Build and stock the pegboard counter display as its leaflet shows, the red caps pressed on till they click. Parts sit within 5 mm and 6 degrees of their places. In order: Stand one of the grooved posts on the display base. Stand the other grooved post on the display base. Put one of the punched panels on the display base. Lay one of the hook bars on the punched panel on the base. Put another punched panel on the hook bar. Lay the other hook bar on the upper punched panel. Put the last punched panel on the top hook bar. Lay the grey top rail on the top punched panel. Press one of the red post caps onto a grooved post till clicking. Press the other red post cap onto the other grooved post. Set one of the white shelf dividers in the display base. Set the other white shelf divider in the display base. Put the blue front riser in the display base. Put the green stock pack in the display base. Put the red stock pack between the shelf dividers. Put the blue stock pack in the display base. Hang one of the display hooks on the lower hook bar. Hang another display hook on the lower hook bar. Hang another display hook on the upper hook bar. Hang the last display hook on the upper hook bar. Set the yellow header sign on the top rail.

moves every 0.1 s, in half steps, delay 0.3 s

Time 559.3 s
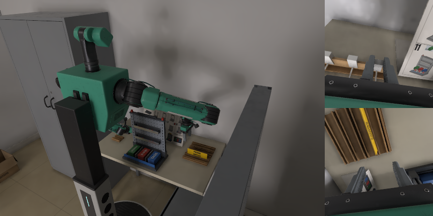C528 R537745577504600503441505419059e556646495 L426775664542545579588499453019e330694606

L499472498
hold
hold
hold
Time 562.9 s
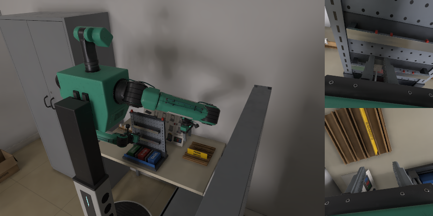C528 R537745576504600503441505419059e556646496 L449737587545534582588500452019e337708574

L498508501
L499504503
L501502506498500501500
L501502506492500502500
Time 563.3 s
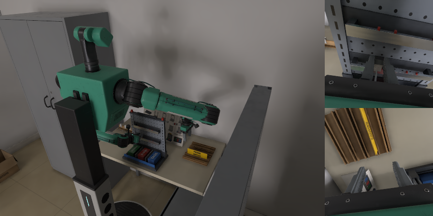C528 R537745576504600503441505419059e556646496 L449740589545534582588499452019e337708574

L500502504487500504500
L500502504482500504500
L502504504484500503500e501498511
L499506503487500495500
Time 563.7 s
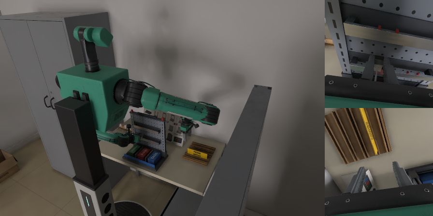C528 R537745576504600503441505419059e556646496 L450741590545538581588498452019e338708575

L497508499489500487500
L496510500490500485500
L496510500493502486500
L494506501495502489500
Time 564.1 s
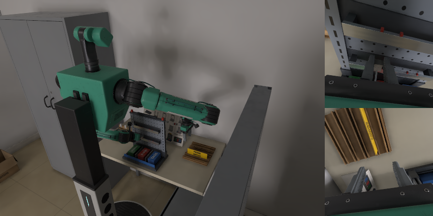C528 R537745576504600503441505419059e556646496 L450742590545547576588492453019e337708576

L492502502499500498500
L496500500508500512500
L501502497512500521500
L503504496511498519500e528506498
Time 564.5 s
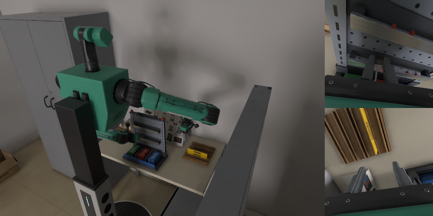C528 R537745576504600503441505419059e556646496 L450744591550547573586482453019e334707576

L502504495507498514500
L501502497503500507500
hold
hold
